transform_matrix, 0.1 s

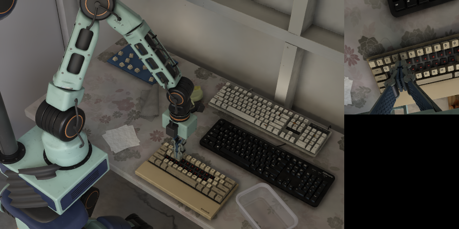R 291 -233 45, 0 1 -100, 0 -100 -1, 0. Base. Camera -599 -873 1332, 56 42 -71, 60 -80 0
matrix: 1.000 0.003 0.004 0.291 0.003 -1.000 0.008 -0.233 0.004 -0.008 -1.000 0.045; gripper: 0.000
base: 0.000 0.000 0.000

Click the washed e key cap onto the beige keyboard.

matrix: 1.000 0.004 0.000 0.291 0.004 -1.000 0.008 -0.233 0.000 -0.008 -1.000 0.038
